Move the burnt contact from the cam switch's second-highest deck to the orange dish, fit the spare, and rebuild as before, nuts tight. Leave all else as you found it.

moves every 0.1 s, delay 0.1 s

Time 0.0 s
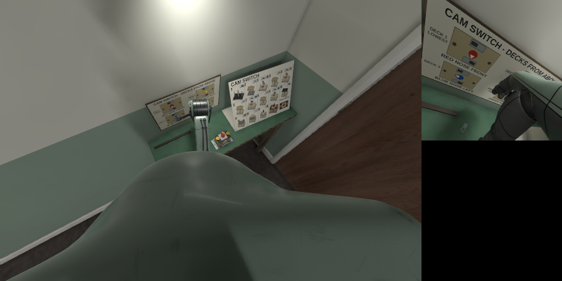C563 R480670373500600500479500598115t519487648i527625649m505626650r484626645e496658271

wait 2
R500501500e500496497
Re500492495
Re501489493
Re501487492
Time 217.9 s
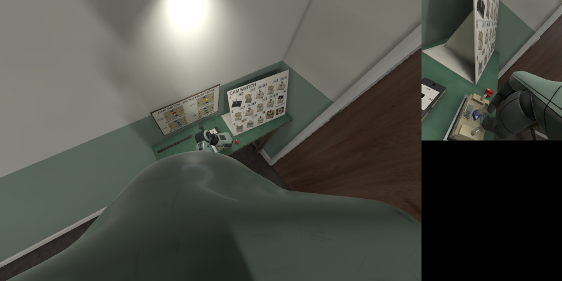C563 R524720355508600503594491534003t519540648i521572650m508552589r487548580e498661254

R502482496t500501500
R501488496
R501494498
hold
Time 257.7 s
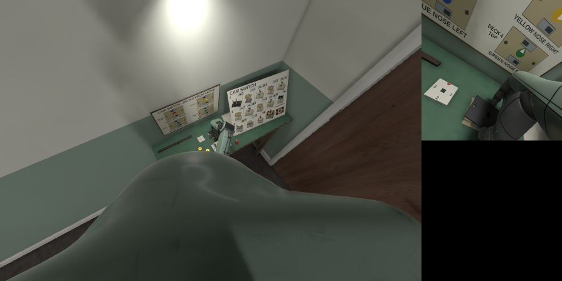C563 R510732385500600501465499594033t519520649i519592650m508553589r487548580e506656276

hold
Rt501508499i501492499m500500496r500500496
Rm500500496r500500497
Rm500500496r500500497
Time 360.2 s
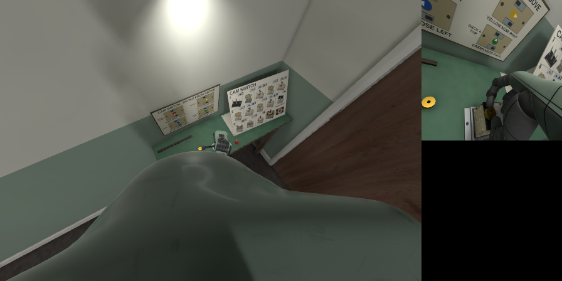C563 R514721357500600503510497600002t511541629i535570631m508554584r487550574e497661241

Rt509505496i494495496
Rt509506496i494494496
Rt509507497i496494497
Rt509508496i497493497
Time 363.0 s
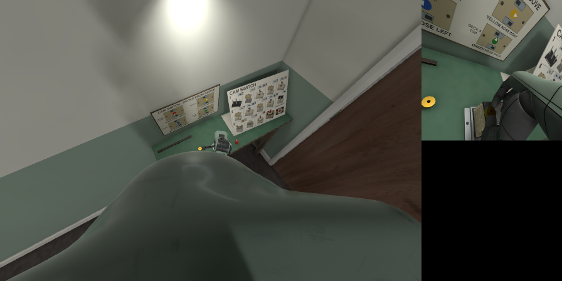C563 R514721356500600502510498600010t522536628i524576631m508554584r487550574e497661241

Rt491500500i508500500
Rt487502500i511496500
Rt488504500i510495500
Rt494505500i505494499
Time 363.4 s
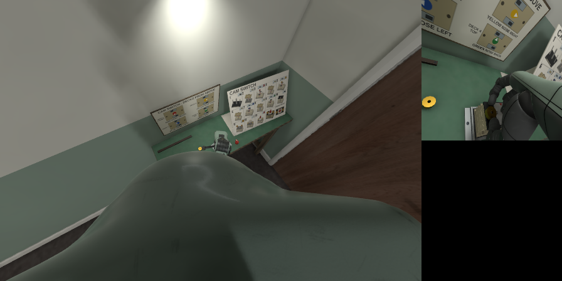C563 R514722356500600502509498600010t511536628i534576631m508554584r487550574e497661241

Rt501508499i499493498
Rt506510498i495491497
Rt508507498i495492497
hold
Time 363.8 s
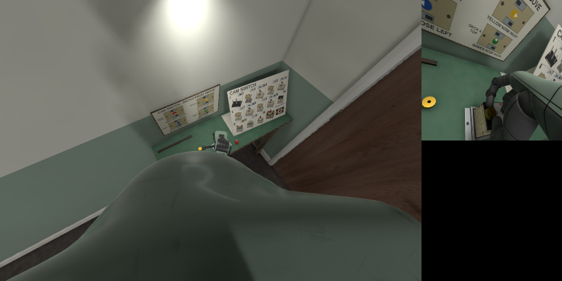C563 R514721356500600502510498600000t509543628i536570630m508554584r487550574e497661241

Rt508505498i495494497
Rt508505497
Rt509505497i494494496
Rt509506497i494494496
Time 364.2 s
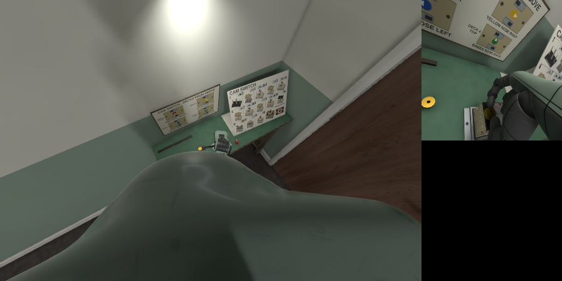C563 R514721357500600503510497600004t513540629i533572631m508554584r487550574e497661241

Rt509507496i494494496
Rt508507496i496493496
Rt507508496i497493496
Rt503499500i498500499
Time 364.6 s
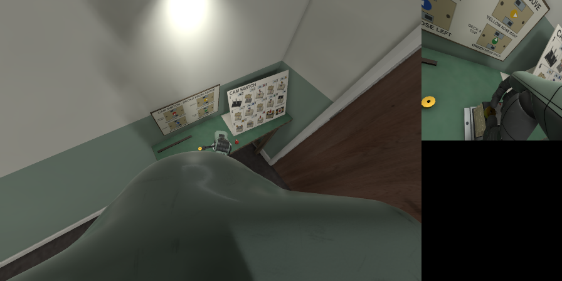C563 R514721356500600502510498600007t520538629i526574632m508554584r487550574e497661241

Rt502498499i499503499
Rt501497499i500505499
Rt499498500i502504500
Rt494499500i506501500
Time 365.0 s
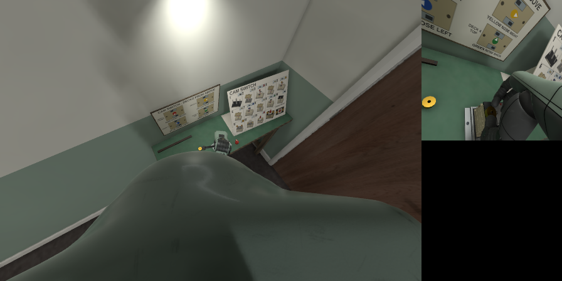C563 R514722356500600502510498600011t522535628i524577630m508554584r487550574e497661241

Rt488501500i510498500
Rt487504500i511495500
Rt491505500i507494500
Rt499506500i502493499
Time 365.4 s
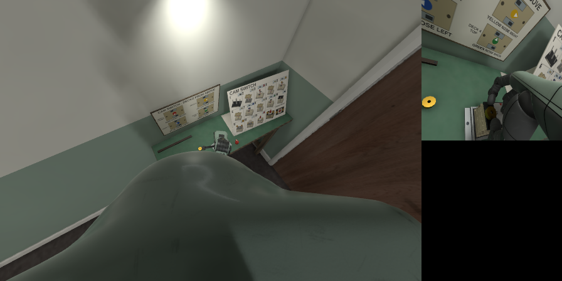C563 R514722356500600502509498600008t509537628i536575631m508554584r487550574e497661241

Rt504508499i496492498
Rt507509498i495491497
Rt507506499i496494498
Rt507505498i495494497
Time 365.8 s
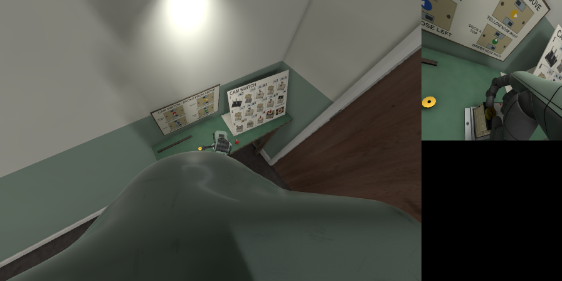C563 R514721357500600502510498600000t510542629i536569631m508554584r487550574e497661241

Rt508505497i495495496
Rt508505497i494495496
Rt509506497i495495496
Rt509506496i495494496
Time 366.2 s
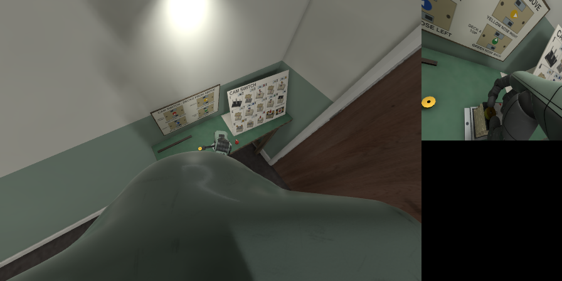C563 R514721356500600502509498600004t514540629i531572631m508554584r487550574e497661241

Rt508507496i495494496
Rt508507496i496493496
hold
Rt503499500i499501500
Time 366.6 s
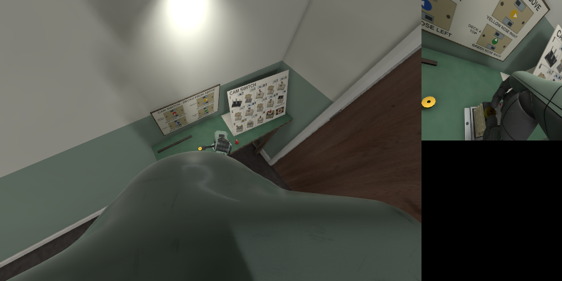C563 R514721357500600502509498600007t520538628i525574631m508554584r487550574e497661241

Rt502498500i500504500
Rt500497500i500505500
Rt496498500i504503500
Rt491500500i509499500
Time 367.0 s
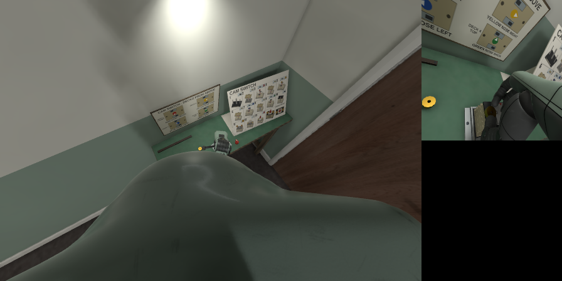C563 R514722356500600502510498600012t522535628i524578631m508554584r487550574e497661241

Rt487503500i512496500
Rt489504500i510495500
Rt495506499i503494499
Rt503508499i498492498
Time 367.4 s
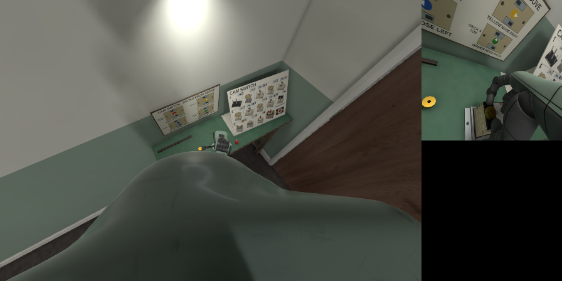C563 R514722356500600502509498600007t508538628i538574631m508554584r487550574e497661241

Rt506510498i494491497
Rt507506499
Rt507505498
Rt508505498i496494497
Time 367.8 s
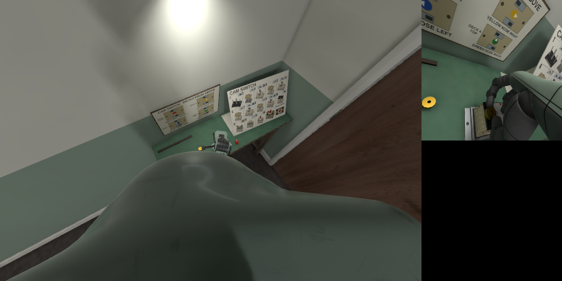C563 R514721357500600502509498600001t510542629i535570631m508554584r487550574e497661241

Rt508505497i495494496
Rt509505497i494495496
Rt509505496i494494496
Rt509506496i494494496
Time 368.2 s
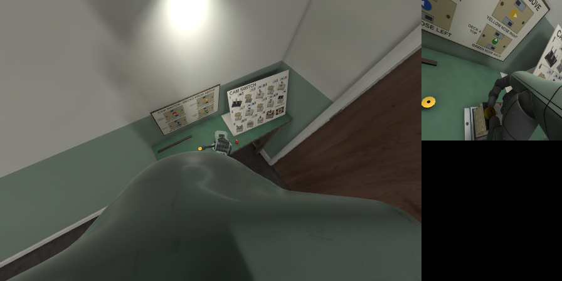C563 R514721357500600502509498600005t514539629i531573631m508554584r487550574e497661241

Rt509507496
Ri497493497
Rt504499500i498500500
Rt502498499i499503499
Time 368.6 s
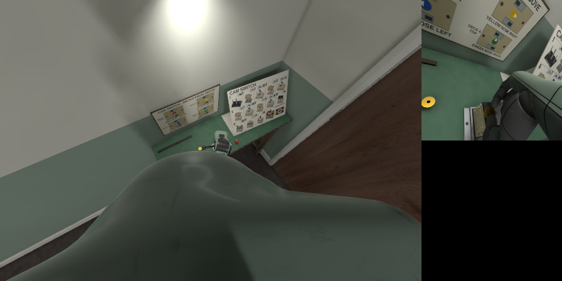C563 R514721357500600503509497600008t521537629i524574631m508554584r487550574e497661241

Rt501497500i500505500
Rt499498500i503504500
Rt493500500i507501500
Rt488502500i511497500
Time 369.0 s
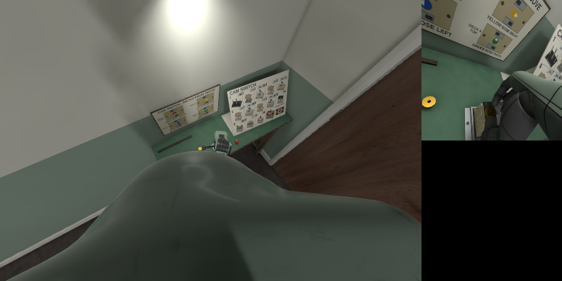C563 R514722356500600502510498600012t521535628i526578631m508554584r487550574e497661240

Rt487504500i511495500
Rt493505500i507494500
Rt500507499i500493499
Rt505509498i495491497
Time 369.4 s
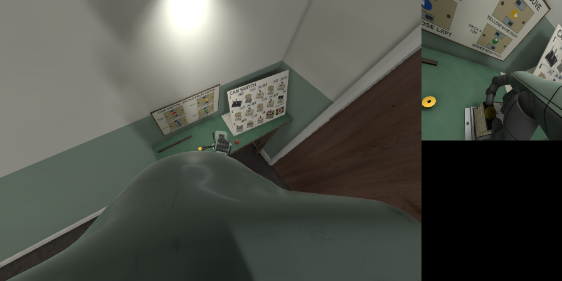C563 R514722356500600502509498600005t508539628i538573630m508554584r487550574e497661241

Rt506509498i494491497
Rt507506499i496494498
Rt508505498i496494497
Rt509505497i495494496
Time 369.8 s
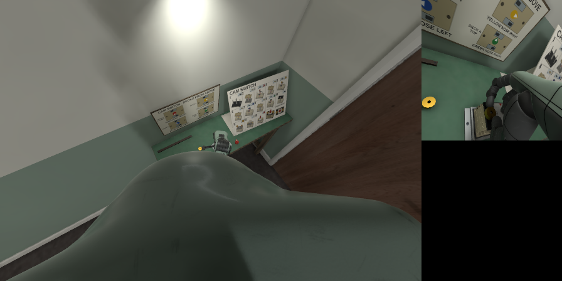C563 R514721357500600503509497600001t510542629i535570631m508554584r487550574e497661241

Rt509505497i494495496
Rt510505496i494495496
Rt510506496i495494496
Rt510507496i496494496
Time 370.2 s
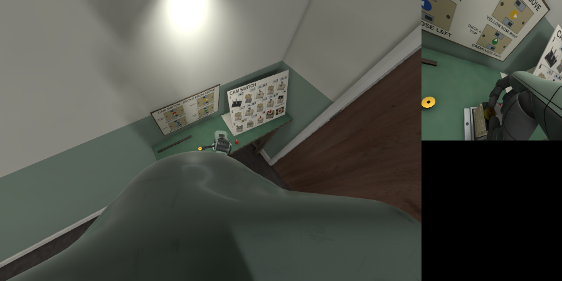C563 R514721357500600503509497600005t515539629i529573631m508554584r487550574e497661241

Ri496493497
Rt508508497i498493497
Rt504499499i499502500
Rt503497499i500505500
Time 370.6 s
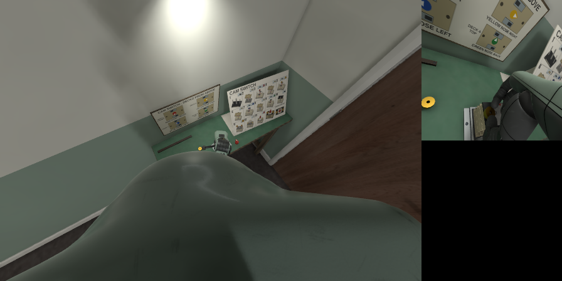C563 R514721357500600503509497600007t520537629i524574630m508554584r487550574e497661241

Rt501497499i501505500
Rt495498500i505503500
Rt489501500i509499500
Rt487504500i512495500
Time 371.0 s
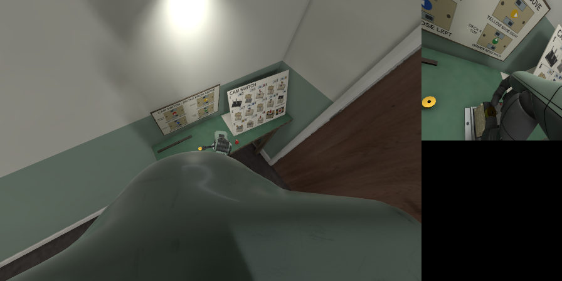C563 R514722356500600502510498600012t519535628i528578630m508554584r487550574e497661240

Rt490505500i508494500
Rt497506500i502493499
Rt504508499i497492498
Rt507509498i495491497
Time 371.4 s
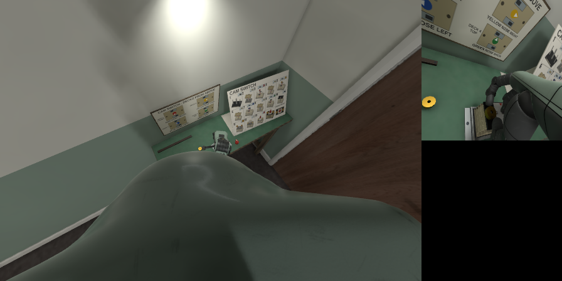C563 R514722356500600502510498600003t508541628i537571630m508554584r487550574e497661241

Rt507506499
Ri495494497
Rt508505498i495495497
Rt508504497i494495496
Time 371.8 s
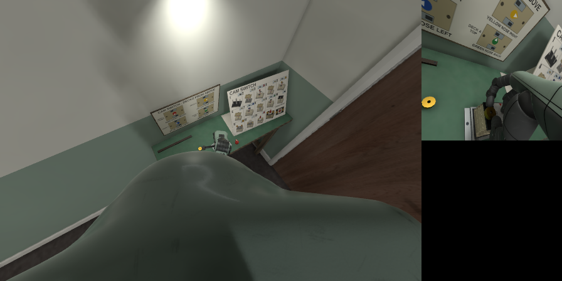C563 R514721357500600502509498600001t510542629i535570631m508554584r487550574e497661241

Rt510505497i494495496
Rt510505496i494494496
Rt510506496i495494496
Rt509507496i496493496
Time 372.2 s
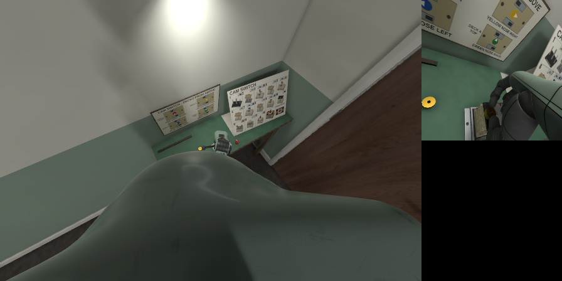C563 R514721357500600502509498600006t516539628i528573631m508554584r487550574e497661241

Rt508507497
Rt504499500i498501499
Rt503498500i499504500
Rt502497500i500505500
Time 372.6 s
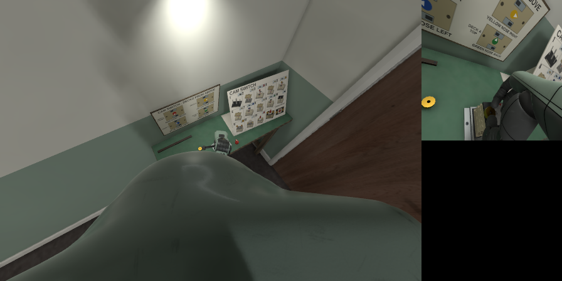C563 R514721357500600502509498600008t521538628i524574630m508554584r487550574e497661241

Rt497497500i503504500
Rt492499500i509500500
Rt488502500i512496500
Rt489504500i511494500
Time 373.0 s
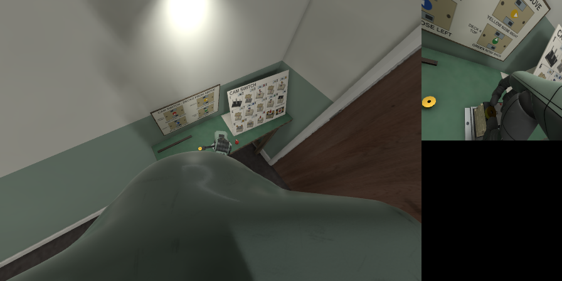C563 R514722356500600502509498600012t516535628i530578631m508554584r487550574e497661241

Rt494506500i505494500
Rt501508499i498493498
Rt505510498i494491497
Rt507507498
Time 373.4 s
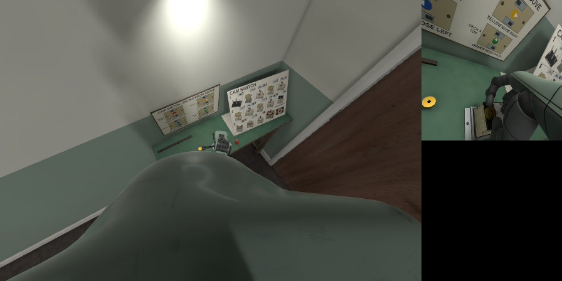C563 R514722356500600502510498600000t509542628i536570630m508554584r487550574e497661241

hold
Rt508505498i496494497
Rt509504498i495494497
Rt510504497i494495496
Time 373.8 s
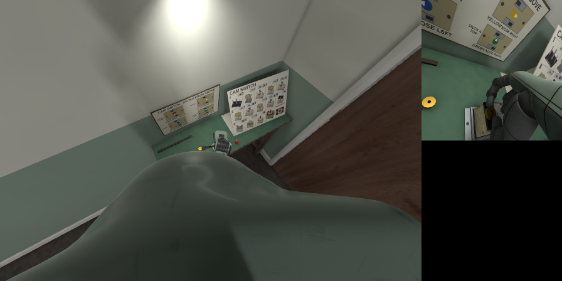C563 R514721357500600502509498600001t510542628i535571631m508554584r487550574e497661241

Rt511504497i494495496
Rt511505497i494494496
Rt511506497i495493496
Ri496493496
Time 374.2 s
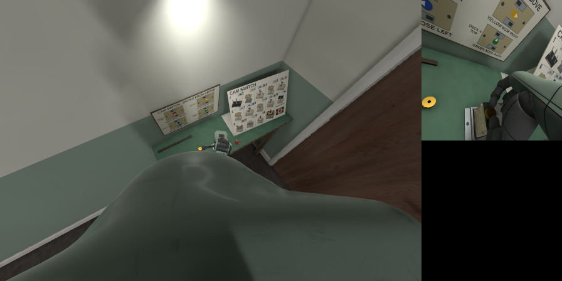C563 R514721357500600502509498600006t515539629i528574631m508554584r487550574e497661241

Rt507507497
Rt505504498i500496498
Rt504500498i500502499
Rt504497499i500505500
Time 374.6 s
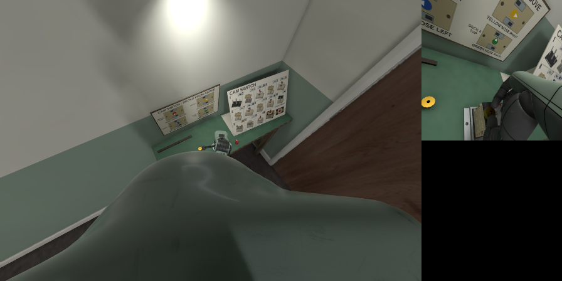C563 R514721357500600502509498600007t519537629i524574631m508554584r487550574e497661241

hold
hold
hold
hold
hold
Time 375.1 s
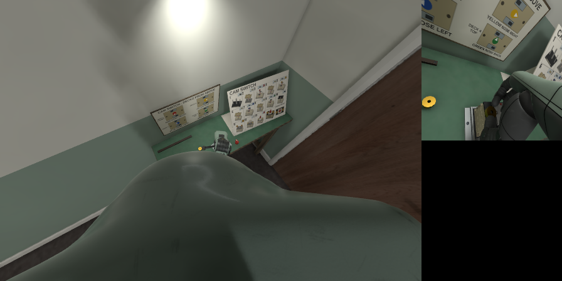C563 R514722356500600502510498600012t523535628i524579631m508554584r487550574e497661240

R500500500t499499501i499501500m500499504r500499503
Rt499498501m500499505r500498505
Rt500500501i499500500
Rt500504500i500496500
Rt500505500i501495500m500500501r500500501
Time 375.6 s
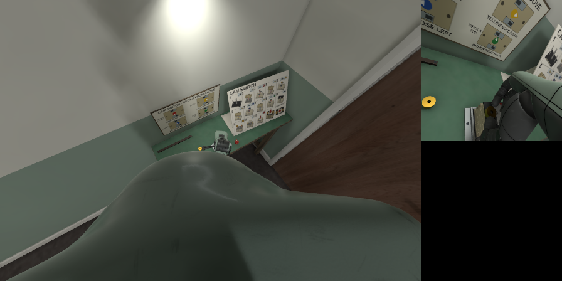C563 R514722356500600502510498600013t522534629i523579631m508553589r487548579e497661241

Ri501495500
Rt500498500i500498500
Rt500500499i500498499m500500499
Rt500502498i500497498m500500497r500500497
Rm500500496r500500496
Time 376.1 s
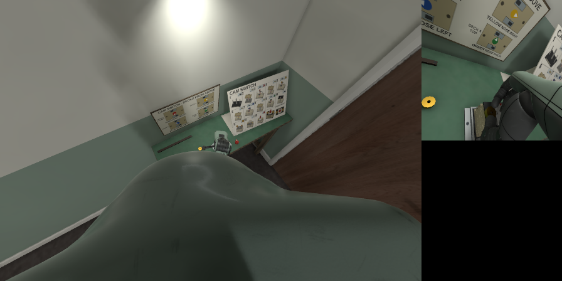C563 R514722356500600502510498600009t522536628i524575631m508553589r487548579e497661240

Ri501496498m500500496
Ri501496499m500500496r500500497
Rt501502500m500500496r500500497
Rm500500496r500500497
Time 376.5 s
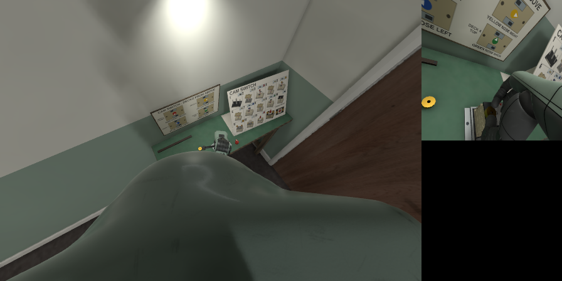C563 R514722356500600502510498600008t522537628i524575630m508553583r487548575e497661241

Rm500500496r500501497
hold
Rm500500499r500502498
Rm500500501r500501500
hold
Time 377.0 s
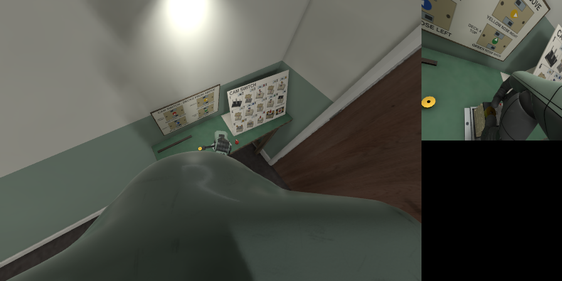C563 R514721356500600502510498600008t522537628i524574630m508553580r487550571e497661241

Rm500500502
Rr500500501
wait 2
Rt501506498i501494498m500500501r500500501
Rt500500499i500502499m500500502r500500502
Rt500497500i501505500m500500503r500500503
Rt496497500i504504500m500500504
Rt491499501i509501501r500499503
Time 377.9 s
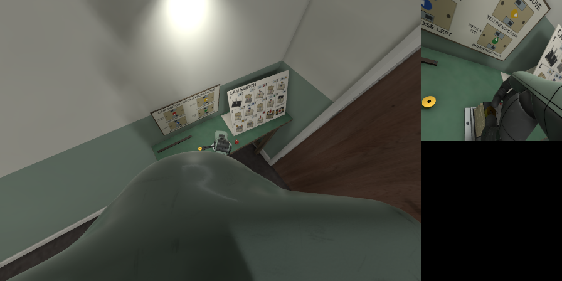C563 R514722356500600502510498600009t522537627i524576630m508553583r487550574e497661241

Rt487502500i512496500m500500503
Rt488504500i510495500r500500502
Rt495505499i504494499m500501502
Rt502508499i498492498r500500502
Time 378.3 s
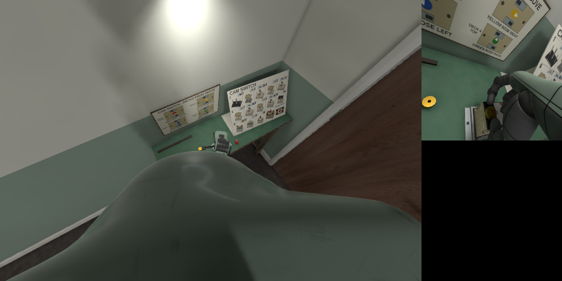C563 R514722356500600502509498600008t509537628i537575631m508553587r487549577e497661240

Rt506510498i494490497
Rt507507499m500500501
hold
Rt508505498i495494497
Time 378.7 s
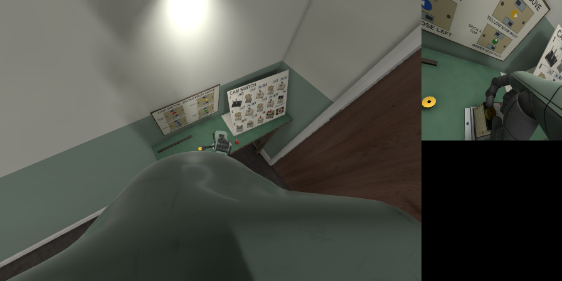C563 R514721357500600502510498600000t509542628i536570631m508554588r487549579e497661241

Rt509504497i494495496m500500501
Rt510504497i493495496r500500501
Rt512504497i494495497
Rt512505496i495495497
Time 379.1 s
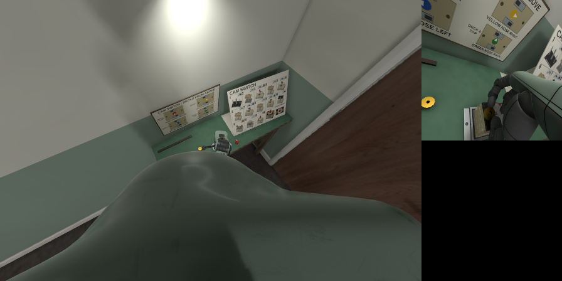C563 R514721357500600503509497600003t511540628i531571630m508553590r487549579e497661241

Rt512506497i496495498
hold
Rt506498500i498503501
Rt504496500i498507501
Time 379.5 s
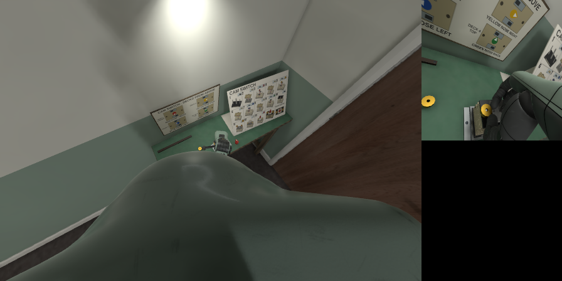C563 R514721357500600503509497600003t521540628i525570630m508553590r487549580e497661241

Rt503495501i498509501
Rt500497500i501506500
Rt493499500i507501500
Rt487501500i512497500
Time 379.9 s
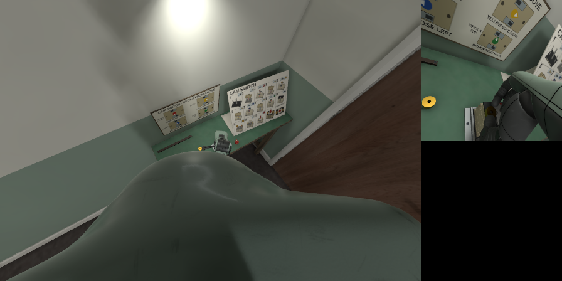C563 R514722356500600502509498600012t524535628i524579630m508553590r487549580e497661240

Rt485503500i512494500
Rt490505500i507494500
Rt499507500i501493499
Rt505509499i496492498
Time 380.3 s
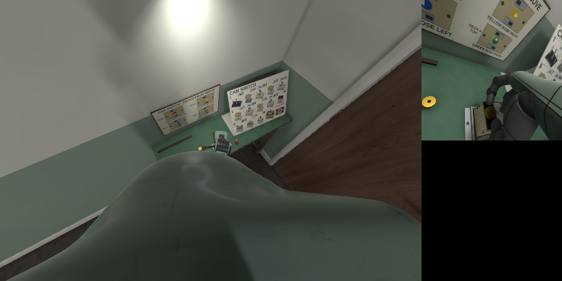C563 R514722356500600502509498600007t508538628i538573630m508553590r487549580e497661241

Rt507509498i494491497
Rt507505498i495494497
hold
Rt509504497i495494496
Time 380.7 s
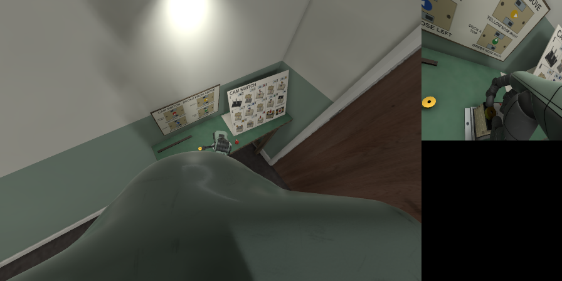C563 R514721357500600502509497600000t509542629i536570631m508553590r487549580e497661241

Rt510504497i494495496
Rt511504497i493495496
Rt511505496i494495497
Rt511506497i495495498
